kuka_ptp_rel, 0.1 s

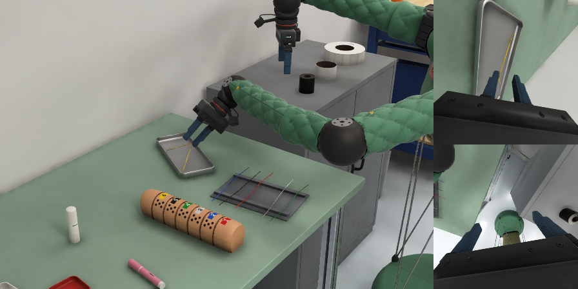R joints 102 40 -84 118 -76 97 -101, 636 -83 251, 0 0 -100, 0 -100 0, 110. L joints 85 28 -92 95 38 -85 1, 942 71 65, 68 25 -69, 65 23 72, 30. Torso joints 604. Camera 938 1772 923, -4 -89 -46, -100 5 -1

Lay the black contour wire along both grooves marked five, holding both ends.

L: PTP_REL {A1 0.63, A2 0.08, A3 -0.40, A4 0.50, A5 0.51, A6 -0.22, A7 0.38}
